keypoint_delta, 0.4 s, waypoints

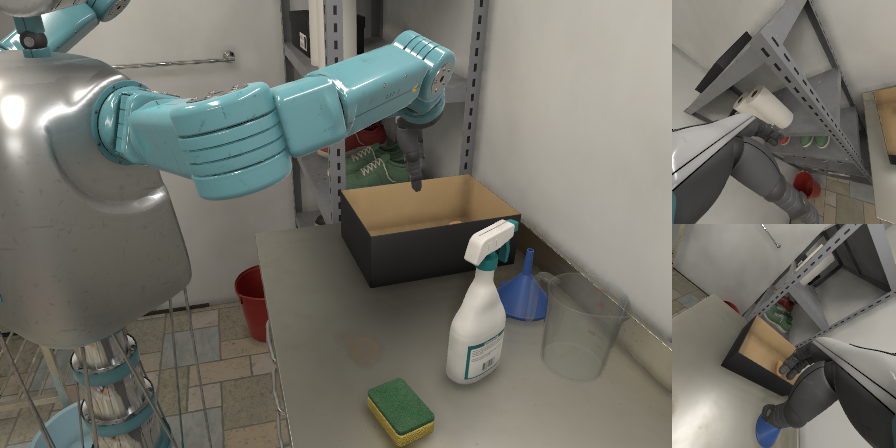R 118 318 773, 14 99 5, 6 -6 100, 51, tips 15 16 124, 21 81 125, 4 83 125. L -195 67 1213, 0 100 0, -54 0 -84, 96, tips 15 12 123, 21 -106 124, 4 -106 125. Camera 640, -1 46 89, 100 3 0

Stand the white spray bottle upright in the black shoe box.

R531506454536495518498497506t499500500i500498500m500496500 L500500500
